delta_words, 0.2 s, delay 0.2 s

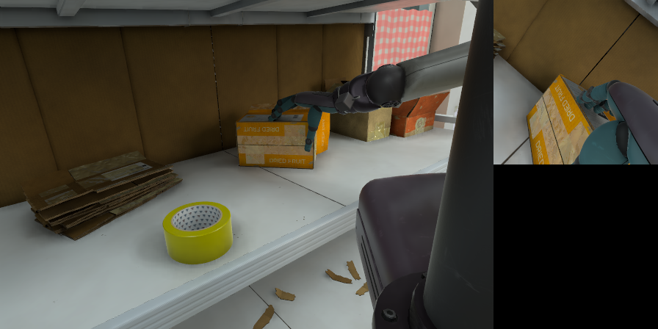R 94 187 705, -43 83 35, -65 -56 52, 96, tips 15 -12 123, 20 106 124, 3 107 126, -12 107 121, -28 104 102. Camera 290, -2 35 94, 100 6 0

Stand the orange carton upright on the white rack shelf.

R left 8 down 2 near 36 tipnear 1 ccw 1 tipright 2t500500500i501498500m501497500
